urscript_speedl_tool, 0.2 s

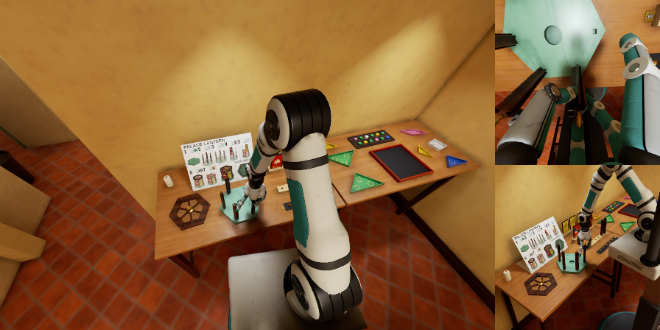R 36 825 460, 0 100 0, 75 0 -66, 8, tips 0 -10 146, 89 -29 145, 7 10 147, -7 10 146, -94 -30 143. Base. Camera 1816, 0 76 64, 100 0 0

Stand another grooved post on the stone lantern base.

speedl(in_tool([-0.001, 0.000, 0.023, 0.00, 0.00, 0.00]), a=5)
rq_move(255)
set_thumb([0.000, 0.000, 0.000])
set_index([0.000, 0.000, 0.000])
set_middle([0.000, 0.000, 0.000])
set_ring([0.000, 0.000, 0.000])
set_little([0.000, 0.000, 0.000])
set_base([0.000, 0.000, 0.00])
